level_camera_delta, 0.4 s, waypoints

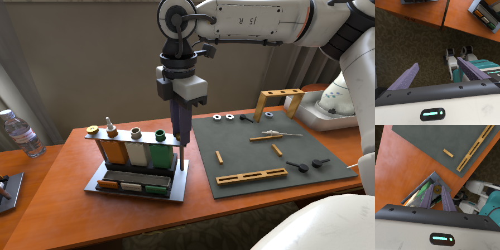R -17 280 320, 0 100 0, 55 0 -84, 26. L -367 66 -81, 0 100 0, 83 0 56, 128. Base. Head -34 37. Camera 432, 0 61 79, 100 0 0

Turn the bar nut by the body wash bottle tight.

R501499501500524500515 L500500500 B500500500 E500500
